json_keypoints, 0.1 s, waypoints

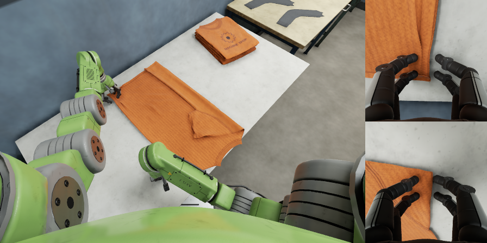R 230 84 20, 0 0 -100, -37 93 0, 25, tips 18 -20 146, 18 21 147, -18 23 146, -18 -21 147. L 626 382 17, 1 0 -100, -70 71 -1, 30, tips 19 23 146, 18 -23 147, -18 -24 146, -18 24 146. Base. Head 0 63. Camera 96 1 772, 45 0 -89, 0 -100 0
{"right": {"points": [229.5, 84.4, 139.6, 238.3, 63.0, 19.7, 221.6, 104.9, 19.5], "thumb": [18.3, -20.2, 146.5], "index": [18.4, 20.9, 146.8], "middle": [-18.4, 22.6, 146.2], "ring": [-18.4, -21.3, 146.6]}, "left": {"points": [625.5, 382.7, 136.9, 608.7, 400.3, 16.8, 643.9, 364.3, 17.1], "thumb": [18.8, 23.5, 146.3], "index": [18.4, -22.9, 146.8], "middle": [-18.4, -23.7, 146.2], "ring": [-18.4, 23.8, 146.3]}, "base": [0.0, 0.0, 0.000], "head": [-0.001, 1.101]}

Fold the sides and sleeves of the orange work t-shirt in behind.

{"right": {"points": [229.6, 84.5, 139.6, 236.6, 67.2, 19.7, 223.2, 100.7, 19.5], "thumb": [18.3, -15.2, 146.5], "index": [18.4, 15.9, 146.8], "middle": [-18.4, 18.6, 146.2], "ring": [-18.4, -16.3, 146.6]}, "left": {"points": [625.4, 380.3, 134.9, 611.5, 395.4, 14.8, 641.1, 365.2, 15.1], "thumb": [18.8, 19.5, 146.3], "index": [18.4, -17.9, 145.8], "middle": [-18.4, -19.7, 146.2], "ring": [-18.4, 19.8, 146.3]}, "base": [0.0, 0.4, -0.001]}
